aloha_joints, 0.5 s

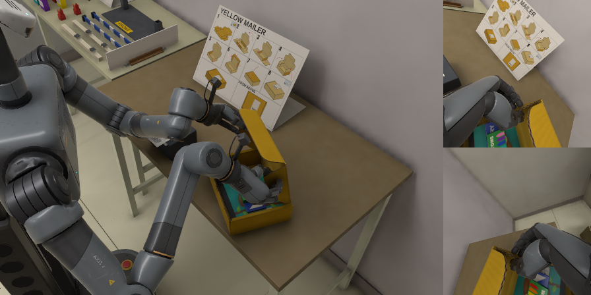R joints 20 39 -26 127 10 -92 151, 600 -193 1008, 74 47 -48, 22 -84 -49, 11, tips 17 35 122, 25 60 124, 6 65 125, -14 65 121. L joints 32 8 -41 110 -13 -103 154, 599 13 1009, 75 -46 -48, -20 -85 50, 10, tips 17 -35 122, 25 -59 124, 6 -65 125, -14 -66 121. Torso joints 628. Base. Camera 278 -810 1833, 20 67 -72, 96 -29 0
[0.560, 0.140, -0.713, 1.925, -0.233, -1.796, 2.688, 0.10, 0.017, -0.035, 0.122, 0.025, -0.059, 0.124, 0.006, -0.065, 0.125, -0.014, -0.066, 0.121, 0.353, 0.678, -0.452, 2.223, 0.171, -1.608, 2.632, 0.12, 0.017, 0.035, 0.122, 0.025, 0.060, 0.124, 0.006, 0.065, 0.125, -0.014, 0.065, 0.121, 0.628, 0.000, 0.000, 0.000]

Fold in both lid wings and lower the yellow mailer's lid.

[0.374, 0.217, -0.834, 2.055, -0.360, -1.687, 2.777, 0.00, 0.018, -0.043, 0.120, 0.025, -0.055, 0.123, 0.006, -0.058, 0.123, -0.014, -0.063, 0.120, 0.081, 0.593, -0.447, 2.331, -0.052, -1.456, 2.602, 0.00, 0.018, 0.043, 0.120, 0.025, 0.056, 0.123, 0.006, 0.061, 0.123, -0.014, 0.061, 0.121, 0.628, 0.000, 0.000, 0.000]
